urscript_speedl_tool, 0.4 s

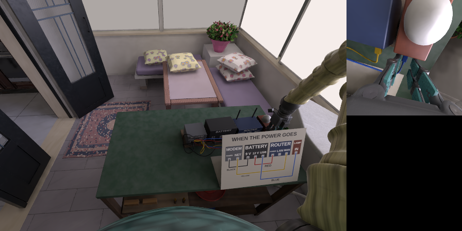R 607 762 613, 1 100 -4, 99 -1 15, 26. Base. Head -12 45. Camera 851, 0 71 71, 100 0 0

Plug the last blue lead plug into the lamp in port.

speedl(in_tool([-0.023, -0.050, -0.206, -0.01, -0.20, 0.00]), a=5)
rq_move(175)
set_base([0.000, 0.000, 0.000])
set_head([0.00, 0.00])
